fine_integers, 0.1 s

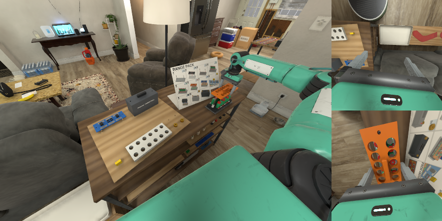R 516 -708 145, 0 1 -100, 99 15 0, 77. L 405 349 367, 0 0 -100, 0 100 0, 110. Base. Head -28 45. Camera 126 -39 599, 63 -33 -71, -46 -89 0
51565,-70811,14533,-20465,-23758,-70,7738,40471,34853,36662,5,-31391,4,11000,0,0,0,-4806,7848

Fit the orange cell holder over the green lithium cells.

51579,-70845,14091,-20463,-23756,-77,6577,40472,34860,36659,5,-31401,16,11000,1,0,0,-4785,7847
